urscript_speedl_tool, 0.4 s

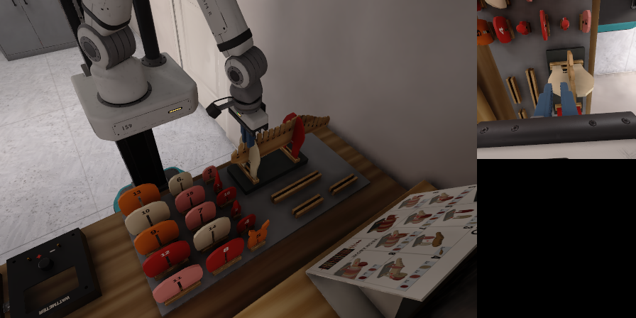R 40 507 524, 8 100 5, -54 0 84, 12. Base. Camera 1495, 2 74 67, 100 -3 0

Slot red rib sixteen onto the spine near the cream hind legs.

speedl(in_tool([0.190, -0.036, 0.084, 0.00, -0.11, 0.00]), a=5)
rq_move(228)
set_base([0.000, 0.000, 0.000])
